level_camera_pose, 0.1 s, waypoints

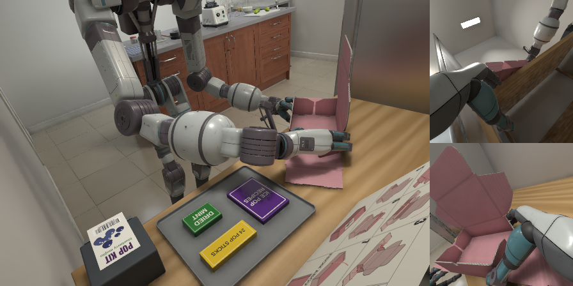R 233 439 654, 30 51 81, 94 1 -35, 119, tips 22 -22 146, 31 143 144, 6 143 147. L 289 581 1028, 40 28 -87, 12 93 35, 103, tips 21 4 153, 30 -120 155, 5 -120 154. Base. Camera 1363, -7 54 84, 99 14 0
R558610414530551581594501465119t500500500i500500500m500500500 L572645507540528413512593535103t500500500i500500500m500500500 B500500500

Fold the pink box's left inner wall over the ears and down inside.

R558610413530551581593502464119t499518505i499494503m499486503 L572636507541528413512593535101t500497500i500501500 B500501500
